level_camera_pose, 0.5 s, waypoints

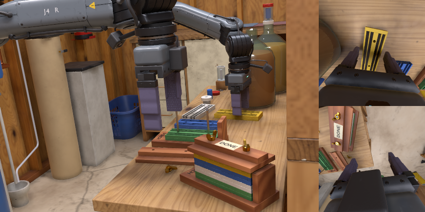R -10 185 609, 0 100 0, -37 0 -93, 94. L 237 358 1155, 0 100 0, -50 0 -87, 72. Base. Camera 1111, -3 27 96, 99 10 0
R498546402500600500463500407094 L559589539500600500450500413072 B500500500

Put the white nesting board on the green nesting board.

R497546402 L559594539500600500450500413032
